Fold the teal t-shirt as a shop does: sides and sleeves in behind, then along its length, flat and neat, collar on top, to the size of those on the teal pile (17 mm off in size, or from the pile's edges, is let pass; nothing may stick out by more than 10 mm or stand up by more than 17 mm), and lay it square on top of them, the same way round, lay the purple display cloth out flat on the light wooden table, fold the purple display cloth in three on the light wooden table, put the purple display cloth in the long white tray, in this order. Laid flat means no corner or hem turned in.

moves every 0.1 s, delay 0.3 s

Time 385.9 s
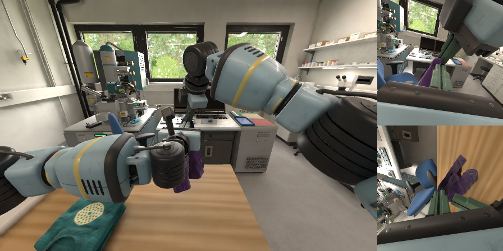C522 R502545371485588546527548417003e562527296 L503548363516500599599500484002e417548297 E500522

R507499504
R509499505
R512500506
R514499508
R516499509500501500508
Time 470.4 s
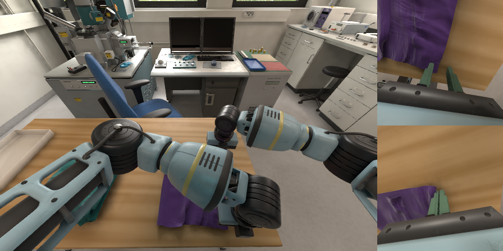C545 R534633334498600500600502496001e600572293 L535632272495600500600505496032e465566297 E500545

L498506500500500500495
L498504500500500502500
L497502500500500504495
L496502500501500505500
L495502500501500505495
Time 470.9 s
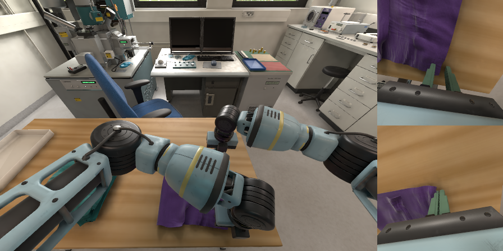C545 R534633334498600500600502496001e600572293 L534634272495600500600505496024e464567297 E500545

L494503500500500505500
L494503501500500505495
L494503501500501505500
L494503501500501505497
L494503501500500505500
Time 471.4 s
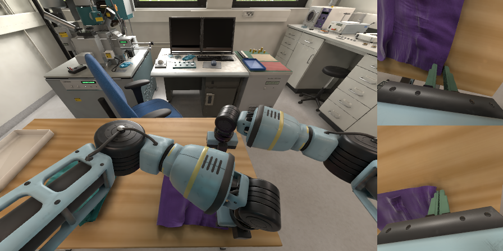C545 R534633334498600500600502496001e600572293 L533634272488599500599512497012e467567296 E500545

hold
L495503500
hold
hold
hold
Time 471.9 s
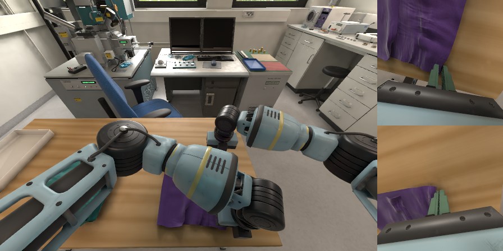C545 R533633334498600500600502496001e600572293 L532634272484599500599516496009e468566296 E500545

L497498500500497496505
L496494501500495491500e481496507
L496491502500496489500
L494491502500499490500
L491495502500500494500
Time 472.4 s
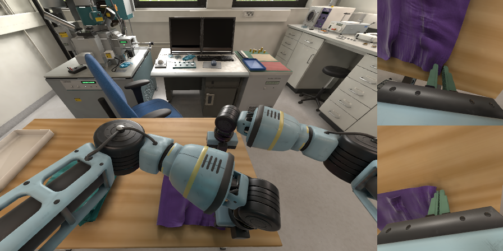C545 R534633334498600500600502496001e600572293 L531633272491600500600509500014e464566297 E500545

L489500502
L492506502
L497509501
hold
L500502500
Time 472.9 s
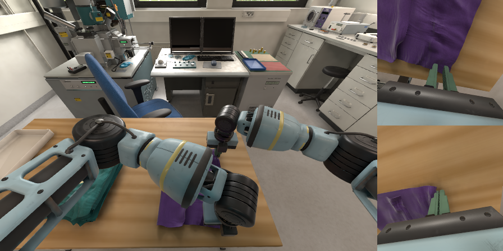C545 R534633334498600500600502496001e600572293 L527632273500600500600500501014e455566299 E500545

hold
hold
L500503500
L500506500
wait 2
R500499501 L503502500
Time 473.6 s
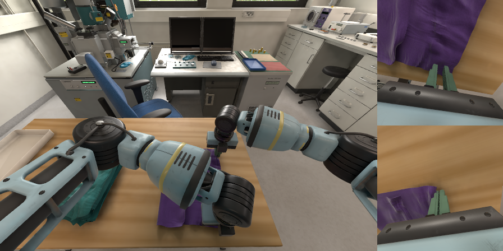C545 R534633334498600500600502496001e600572293 L526634273500600500600500501014e455567299 E500545

R500497500500499501500 L506502500
R500495500500497506500 L509502500
R500496500500495510500 L511502500
R501498500 L508502500
R500499501501499503500
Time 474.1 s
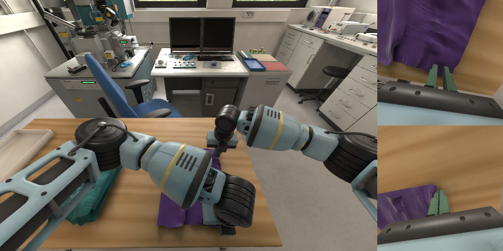C545 R534633334497600500600503497001e602572292 L528634273500600500600500501014e457567299 E500545

hold
R500500500500500500500
hold
hold
B500499500
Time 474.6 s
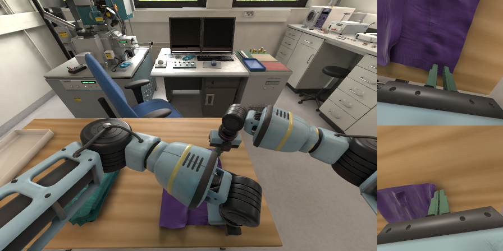C545 R534632334488599500599512501001e605572291 L530634273500600500600500501014e458567298 E500545

B500497500
B500496500
B500496500
B500495500
B500494500
B500493500
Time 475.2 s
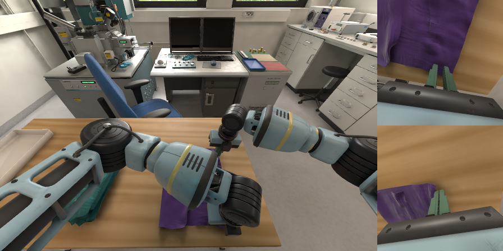C545 R533632334488599500599512501001e604572291 L530634273500600500600500501014e458567298 E500545

B500493500
B500492500
B500491500
B500490500
B500490500
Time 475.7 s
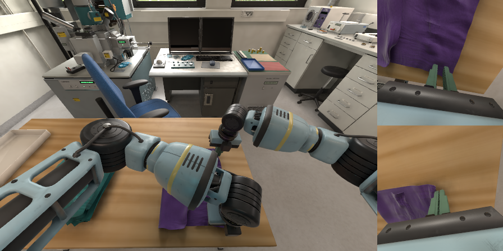C545 R534632334488599500599512501001e605572291 L530634273500600500600500501014e458567298 E500545

B500490500
B500490500
B500490500
B500489500
B500489500
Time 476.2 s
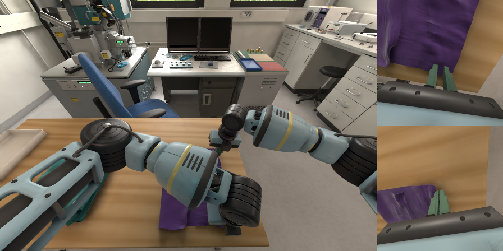C545 R534632334488599500599512501001e605572291 L530634273500600500600500501014e458567298 E500545

B500489500
B500489500
B500489501
B500490501
B500490500
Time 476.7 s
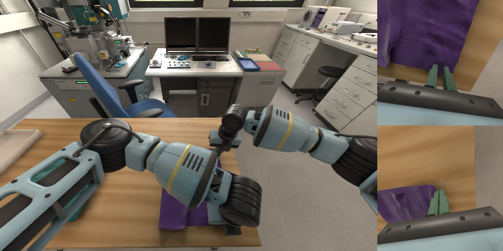C545 R534632334488599500599512501001e605572291 L530634273500600500600500501014e458567298 E500545

B500491500
B500491500
B500492500
B500492500
B500493500
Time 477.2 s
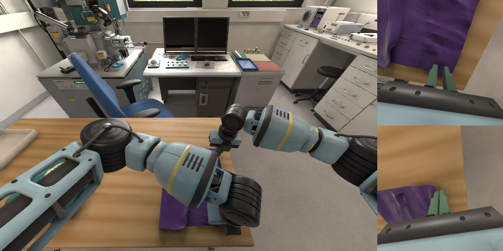C545 R534632334488599500599512501001e604572291 L530634273500600500600500501014e458567298 E500545

B500494500
B500495500
B500496500
B500496500
hold
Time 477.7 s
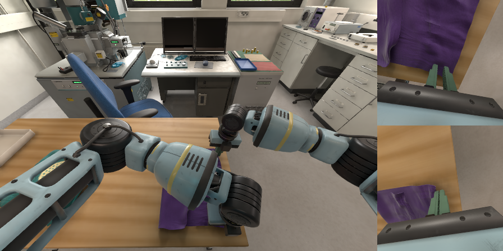C545 R534632334488599500599512501001e604572291 L530634273500600500600500501014e458567298 E500545

B500498500
hold
hold
hold
L500500500
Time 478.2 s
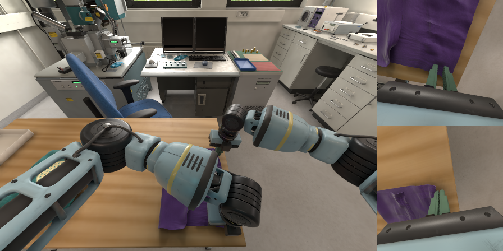C545 R534632334488599500599512501001e604572291 L530634273500600500600500501014e458567298 E500545

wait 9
L500500500
hold
hold
hold
hold
R501500500500500498500 L502501500
R502500500500500495500 L505502500
R504500500500500492500 L509502500
R505501501500500491500 L512502500
R506502500500500490500 L514502500
R506502500499500489500 L514502500
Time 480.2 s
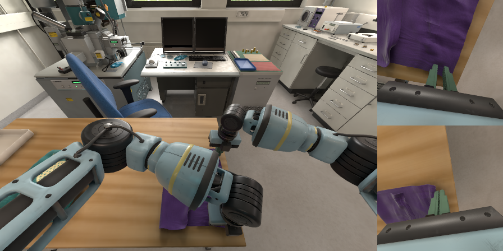C545 R534632334493600500600507501001e603571292 L532634273500600500600500501014e460568298 E500545

R505502500500500489500 L514502500
R504502500500500490500 L513502500
R503501500500500492500 L510502500
R502500501500500493500 L507502500
L504502500
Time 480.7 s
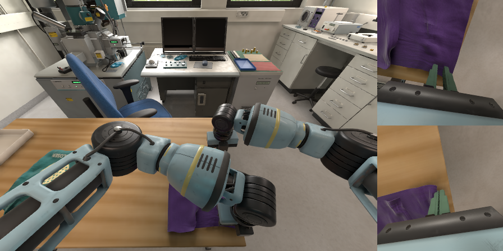C545 R537633334512599500599488501001e596570295 L539634273500600500600500501014e466568296 E500545

hold
hold
hold
hold
R502499500500500500515 L500499501
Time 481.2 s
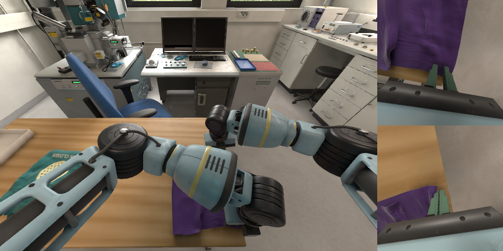C545 R538633334520598500598480501001e594569296 L541634273500600500600500501014e468568295 E500545

R504498500 L500496501
R504493500 L499491501
R502488499500500501504 L498487500
R502482500500500505500 L496483502
R504480500500500509500 L494481503
R505487500500500508500 L496488503
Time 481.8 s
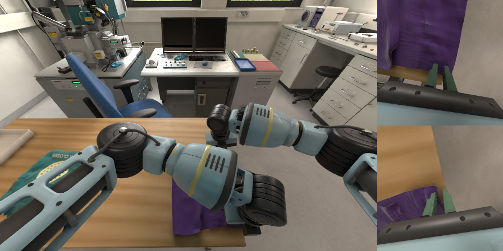C545 R539631334520598500598480501020e596568296 L541631273500600500600500501014e467566296 E500545

L499496501
R500500500
hold
R502500500 L499500500
R515500499500500501500 L495498500
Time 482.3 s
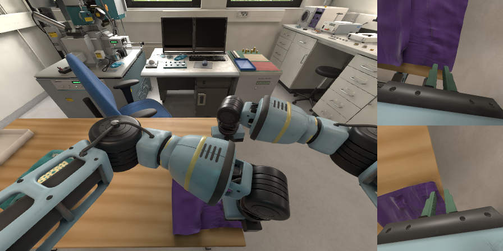C545 R540624334510600500600490501020e601566294 L539626274500600500600500501014e466564297 E500545

R529499497500500503503 L489496502500500500503
R538499494499500505500e535496480 L486495504
R541500492499500505500e538495476 L484495507
R542500489499500506500 L484495511501500500500
R542501485498499507503 L484495515
